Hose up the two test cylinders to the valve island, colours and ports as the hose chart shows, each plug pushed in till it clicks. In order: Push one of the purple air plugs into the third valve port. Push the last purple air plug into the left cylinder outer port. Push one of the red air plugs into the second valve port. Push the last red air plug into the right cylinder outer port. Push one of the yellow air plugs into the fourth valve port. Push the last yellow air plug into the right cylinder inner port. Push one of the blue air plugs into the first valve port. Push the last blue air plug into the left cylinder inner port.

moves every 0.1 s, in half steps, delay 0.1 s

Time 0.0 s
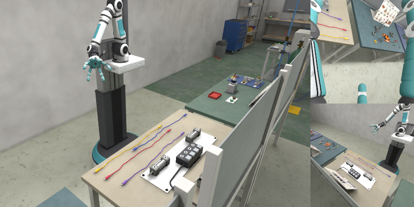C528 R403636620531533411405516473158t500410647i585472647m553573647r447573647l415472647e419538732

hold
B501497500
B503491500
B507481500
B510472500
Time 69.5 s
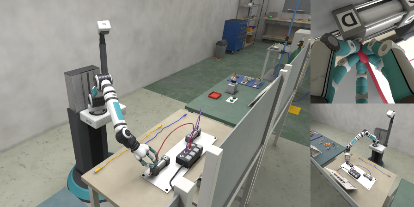C528 R505733503569572491571430491016t500482644i513496646m511511644r491511645l489496646e420641590

R504520500t500506496i474509481l526510480
R502530502
R498536502500502498500t500506496i475508482m485484487r515482484l526509481
R498540502500500496500
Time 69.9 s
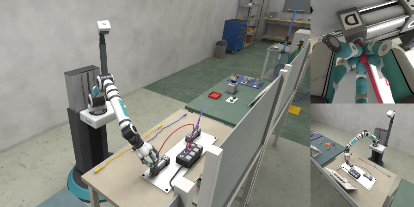C528 R506733503559580492579440490012t500486641i513496646m511510643r490510645l489496646e423642590

R496538504501500492500
R498526504501500488500r516482484
R498526504501500488500l525506482
R496524504499500488500
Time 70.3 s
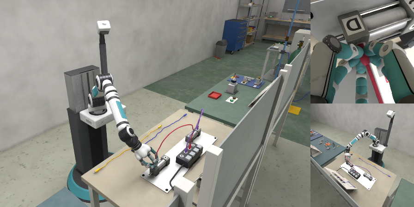C528 R505734503565576491575434490012t500489639i513499645m512511644r490510645l489498645e421642589

R498514502t500503499m484483485
R500504502502500502500
R504498502503498508500
R506494503503498510500
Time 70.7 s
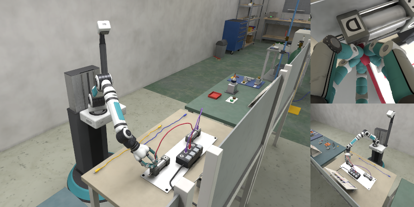C528 R504734504568572490572431490012t500489640i513498645m512511645r490511645l489498645e420641589

R504494500501500508500t500504497l525507482
Rt500505497i475507482m484485486r516483485l525508482
hold
R500496502i475508482
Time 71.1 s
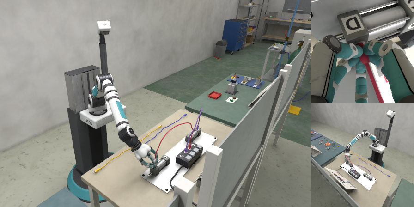C528 R505734503564576492576435490011t500488640i513497646m512509644r490509645l489497646e421642590

Rm484486487
Rl525509481
Rt500506496
Rt500503498i485505491m491492493r509490492l515505491
R502496502500500500500t500501500i498501500m499499500r501499500l502500500
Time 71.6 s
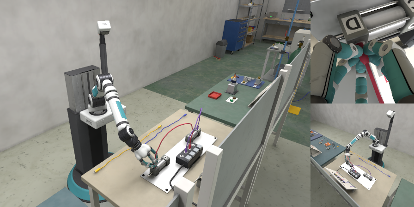C528 R505734503564576491576435490011t500488640i513497646m512510644r490509645l489497646e421641590

Rt500499500i501500500m500501500r500501500l499500500
R500498502500500502500t500499500
R500498502t500499500i500500499m500501499r500501499l500500499
R500494502t500498500i500500499l500500499
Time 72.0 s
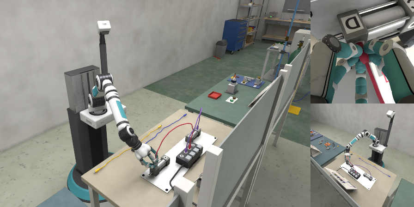C528 R505734504563577491576436490015t500487640i515496647m513511645r489511646l487496647e421641590

R496488502502500502500t500495500i504499499m502503499r498503499l496499499
R488478503t500488504i509497500m503507501r496509500l492497500
R475468503t500489505i510496501m502508502r496509501l488496500
R461462506i507497501l491497501
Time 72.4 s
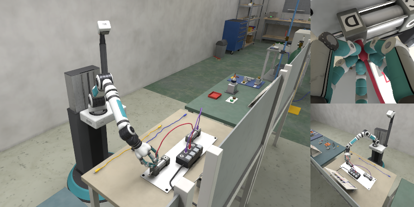C528 R504732504562578492577437489023t500481641i518495645m515514644r487514645l484495646e421641591

R445462510t500497502m500504501
R430464512t500499501
R436472511t500500501
R465486506t500501501
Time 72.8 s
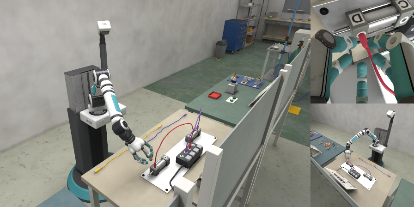C528 R493724505563578492577437489036t500473646i525492646m515520646r485520646l475492647e414634595

hold
hold
hold
R503496523506506501500
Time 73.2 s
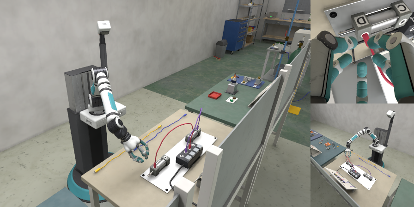C528 R489723506562578492577437489035t500474647i525492647m515521646r484520646l475492647e412633597

R507496547514512504500
R512498570521518507500
R514498584529526507500
R519498601537538510500
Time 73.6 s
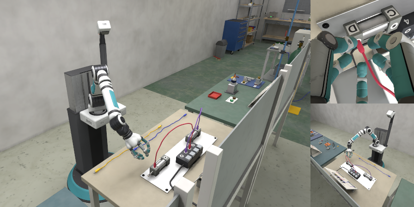C528 R490722514560580494577440477035t500474647i525492647m515521646r484520646l475492647e412629601

R519498613541550513500
R519498615543556515500
R517498613541560515500
R518498607539562513500
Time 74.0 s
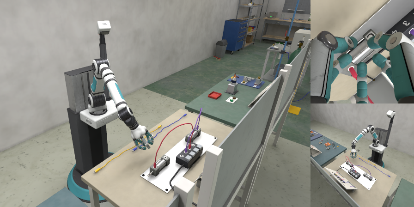C528 R494723537551586499567459438035t500474647i525492647m515521646r485520646l475492647e412623614

R516498603535562512500
R517500599531562512500
R517500597529560509500
R515498596527560507500
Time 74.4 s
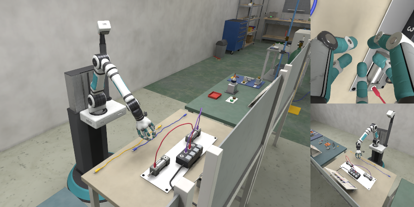C528 R498723560543590499533484407035t500474647i525492647m515521646r485520646l475492647e410619626

R515498598525560507500
R516498603525560507500
R516500605524560505500
R516500609522558503500
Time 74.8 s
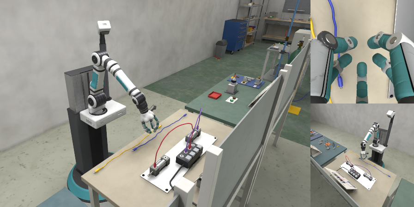C528 R501723581537593498490502401035t500474647i525492647m515521646r485520646l475492647e406616635

R517500615522554501500
R519504617520548500500
R519512617518538502500
R517522611516528502500
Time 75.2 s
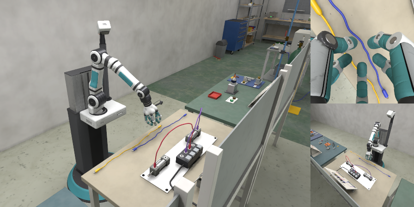C528 R505724605534594498452516414035t500474647i525492647m515521646r485520646l475492647e402615642

R513530592512514503500
R510534572508504503500
R508530551
R504522535
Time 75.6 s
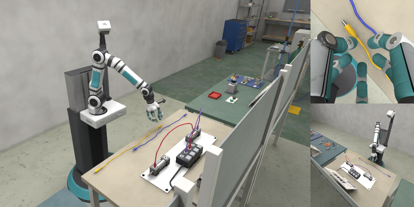C528 R509730626532595501441521422035t500474647i525492647m515521646r485520646l475492647e405615643

R500510516502500500500
hold
hold
hold
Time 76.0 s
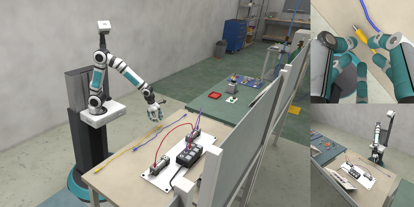C528 R509733630531595502441521422035t500474647i525492647m515521646r485520646l475492647e407616644

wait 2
R496498498
hold
R498498498
hold
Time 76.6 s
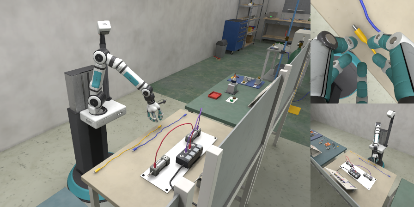C528 R509733630532595502441521422035t500474647i525492647m515521646r485520646l475492647e407616644

hold
R510522499502498514500
R522544501504496531500
R530554501504496537500
R526552501504498535500
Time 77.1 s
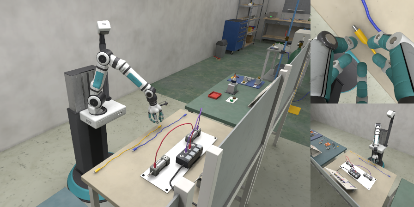C528 R511738630521598504440516422035t500474647i525492647m515521646r485520646l475492647e416618642

R514544500504498521500
R502532498
R496518500500500500500
R498510500
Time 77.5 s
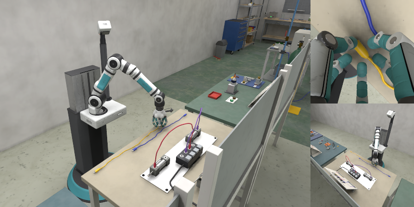C528 R515748630504600506439507421035t500474647i525492647m515521646r485520646l475492647e431624640

R498508500
R496508500
R496506500
hold
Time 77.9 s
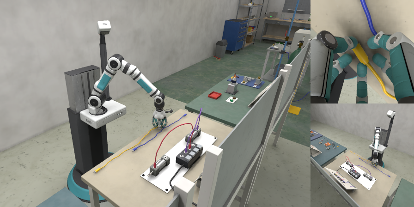C528 R515749631505600506439508421035t500474646i525492647m515521646r485520646l475492647e432625640

hold
hold
Rt500499500i497501500m498498500r502498500l503501500
Ri495501500m497497500r503497500l505501500
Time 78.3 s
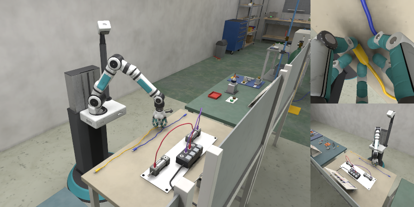C528 R515749631505600506439508421035t500474646i525492647m515521646r485520646l475492647e432625640

R496504498500500500500m497497500
Rt500499501i495501500m497496500r503497500l505501500
Rt500498501i495501500m497496500r503496500l505502500
R496502500500500500500i495502500m497496500l505502500
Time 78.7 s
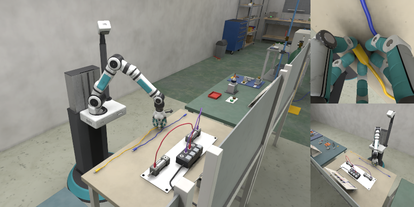C528 R515749630505600507439509421030t500474646i520494647m512517647r487518647l481493647e432625639

R496502500500500498500i495502500m497496500r499500500l505502500
R496502498500500498500i495502500m497496500l505502500
R496498498504500496500i495502500m500500499
R496494498507500495500i494502500r500501500l501500499
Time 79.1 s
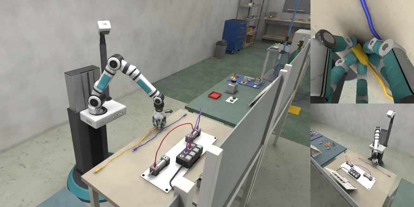C528 R515750630506599508439510421028t500472647i514496647m510514647r487517647l485495648e432624639

R496488498507500495500i494502500
R496482500505500495500t500505498i494502496m495494497r504495497l509503495
R498480500t500512495i484505489m489485492r510487492l519506490
R498478500t500518491i476507481m485479484r516479485l528509482
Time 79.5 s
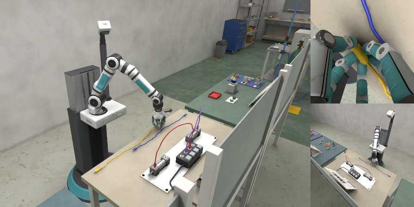C528 R515747630510599512440516422026t500474646i511497648m510513646r487516646l485495647e429623639

R498474500t500517492i474508480m484479483r516479484l529509480
R498470500i476508481m484481483
R496466500r515483485
R498466500t500511493
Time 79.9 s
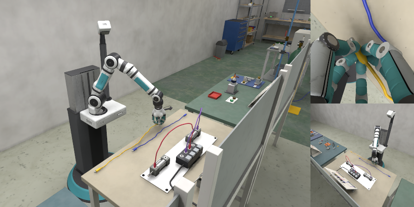C528 R515742630510599512440516422017t500481644i510496646m509510645r488513645l486495647e427622639

R498478500
R498492500m484482484
hold
hold
R502482482
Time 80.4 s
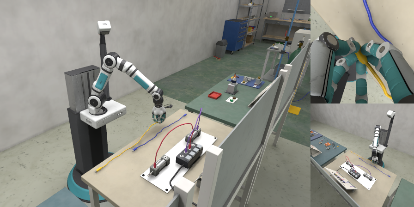C528 R515739630510599512440516422017t500480643i510496646m509510645r488513645l486495647e424621639

R508466463500498496500
R512458447502488486500
R515456439501478476500
R516458431497468470500
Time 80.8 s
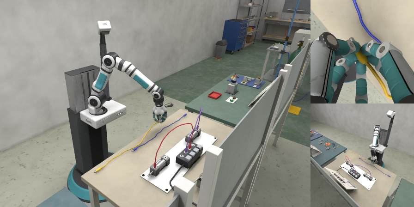C528 R517733624514598513443519420017t500480643i510496646m509510645r488513645l486495647e423620638

R516464427496462467500
R518474428492460465500
R518482432488460466500
R516488435484460468500
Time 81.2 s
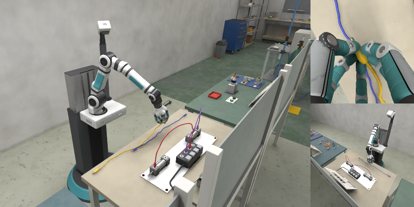C528 R522726609533593517472527408017t500480643i510496646m509510645r488513645l486495647e419620634

R515492439480460467500
R515494441475460469500
R513498443473462471500
R513500443469464472500
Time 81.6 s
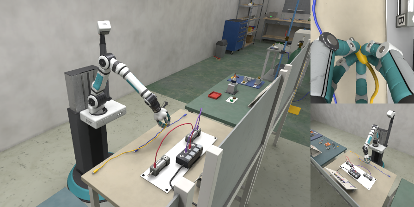C528 R526724595548586517505516401017t500480643i510496646m509510645r488513645l486495647e419620630

R512500445467464472500
R514498447465466474500
R514500447463468476500
R514500447460468477500
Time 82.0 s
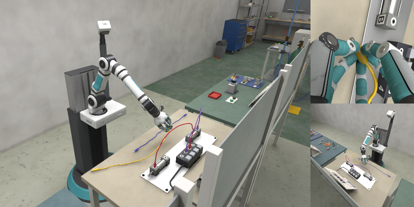C528 R530724583561578512532490406017t500480643i510496646m509510645r488512645l486495647e420622626

R512500445458470479500t500512493m484483485r516484486l529509479
R512500445456472481500
R514498445454474483500
R514500445451476486500
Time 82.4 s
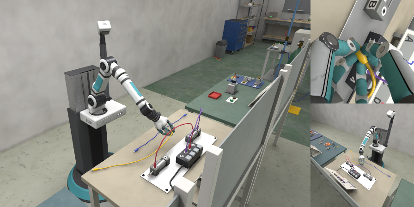C528 R534724572571570505547458423017t500480643i510496646m509510645r488513645l486495647e423624621

R515498441451476488500
R517498438451478488500
R520500434449480490500
R521500424449482492500i475509481m484481483r516482485l529510479
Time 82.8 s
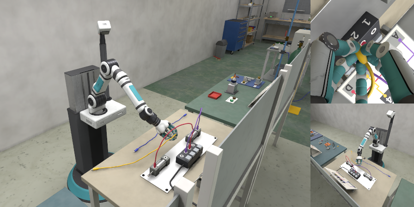C528 R538724559577563494553430451017t500480643i510496646m509510645r489513645l486495647e426627617

R524500416450486494500
R524500414466492496500
R521498420484498498500
R518496436
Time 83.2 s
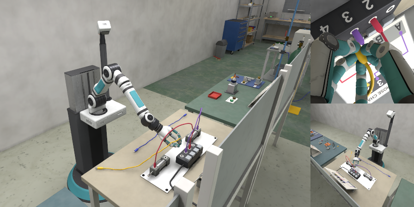C528 R544725541581556483553417482017t500480643i510496646m509509645r488512645l486495647e431633609

R513498455
R505498476
R499496492
R498496500
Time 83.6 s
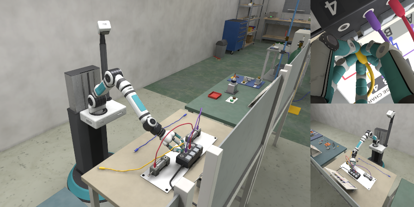C528 R547725531581556482553417484017t500480643i510496646m509509645r488512645l486495647e434638604

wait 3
R498498502
hold
R498496502
hold
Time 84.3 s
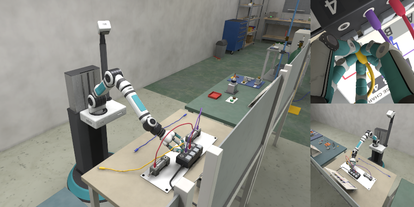C528 R547725531581555482553417484017t500480643i510496646m509509645r488512645l486495647e434638604

hold
hold
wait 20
R500514500
R500526500
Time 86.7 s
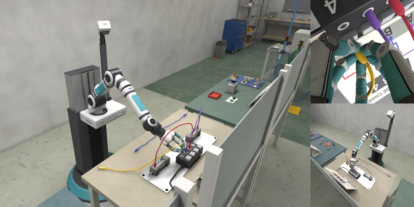C528 R547725531581555482553417484017t500480643i510496646m509509645r488512645l486495647e434638604

R498526500
R498514500
R496508500
R498508502
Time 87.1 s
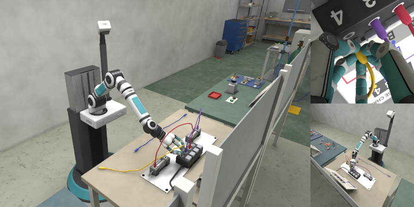C528 R548730531581555482553417484017t500480643i510496646m509509645r488512645l486495647e435640603

R498508502
R498510500
R498512500
R498516500
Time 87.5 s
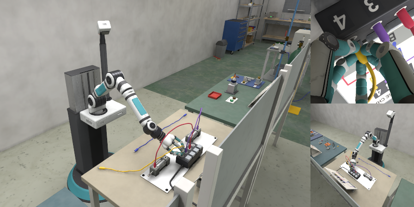C528 R548731531581555482553417484017t500481643i510496646m509509645r489513645l486495647e436641602

hold
R498508502
hold
hold
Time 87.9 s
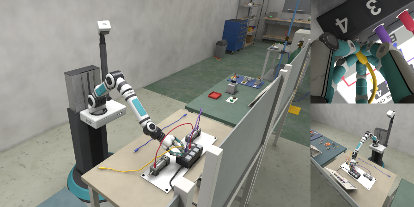C528 R548733531582555481553416484017t500481643i510497646m510510645r489513645l486496647e436641602

hold
R500508502503498510500
R502510502506498521500
R502510502507500527500
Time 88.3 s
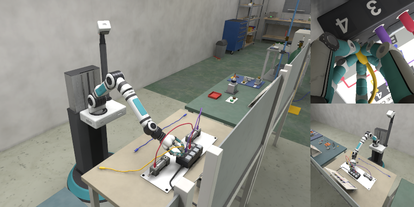C528 R548733531579559483556419484017t500481643i510497646m510510645r489513645l486496647e436641602

R502508500507500529500
R504508500507500529500
R504508500508500531500
R502510500508502531500
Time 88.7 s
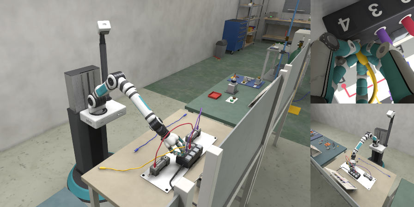C528 R549733531567573485571432481016t500482643i510497646m510508645r489513645l486496647e439643602

R502520498
R498528500t500506497m483483484
R496534502500500498500t500505498l529508480
R496538502500500496500
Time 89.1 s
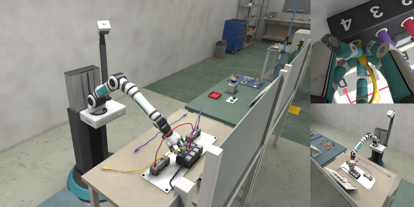C528 R549733531559579486577439479012t500487640i510497646m510508645r490514645l486498647e441645602

R496538502499498492500
R496530502499500490500m483482484r515480485
R496526502499500488500
R496524502499500490500
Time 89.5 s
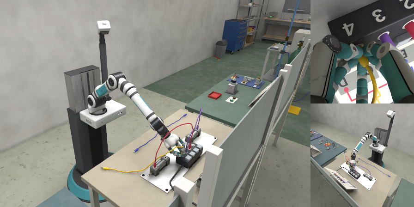C528 R548735531565574485571433480012t500488639i510498645m510508645r490514645l486499647e440644602

R496514502
R500504500
R502498500501498508500t500504498r515479483l530505480
R502492500503500510500m482481483
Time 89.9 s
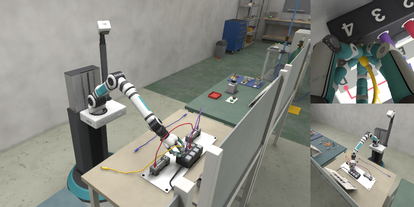C528 R547735531567572485570431480012t500488640i510497646m510508645r489514646l486499647e439643602

R502494500
R500496500500500502500i474509481
R500496500
hold
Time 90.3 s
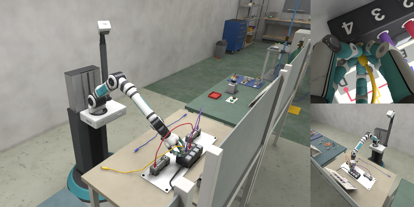C528 R548734531564576486573435480011t500487641i510496646m510507645r489512645l486497647e439643602

hold
R500496500500500500500m483483484r516481484
Rt500502499i483507487m488489489r511487489l521505486
R500496500500500500500t500494503i501501496m498503497r503499497l504499495
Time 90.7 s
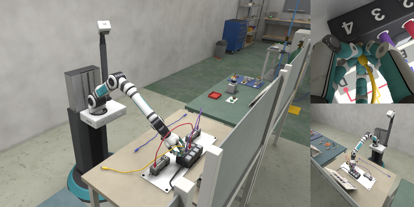C528 R548734531563576486573435480011t500487641i510495646m510507645r489512645l486497647e439643602

R498496500500500502500t500488506i513497500m505513501r496508501l491495499
R498494500t500487506i515496501m506514502r495510501l489495499
R494490501t500490504i515496502m506514503r495510502l488495501
R488484503502500500500t500491503i507498501m503506502r496508502l494498501
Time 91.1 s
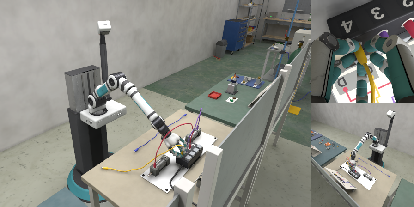C528 R548733531563577486574436480029t500478645i521493646m514518646r486518646l478493646e440643602

R481474504502500502500m500502501l498499501
R469464506m499499500r498504501l501500500
R452460511t500501500i499501500
R436460515t500503499r500501500
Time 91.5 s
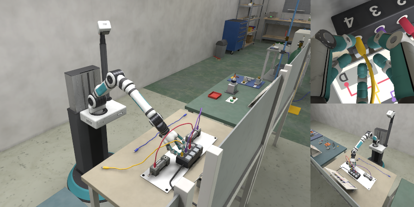C528 R543728532562577486575437479041t500470648i525491646m516522647r483524647l475492647e437640604

R429464518
R450478510r501499500
R481492504
Rr501498499
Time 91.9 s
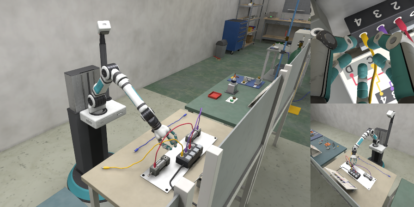C528 R532722535562577486574436479039t500473647i525492646m515521647r483524647l475492647e428631609

Rr501498499
hold
Rr501498500
hold
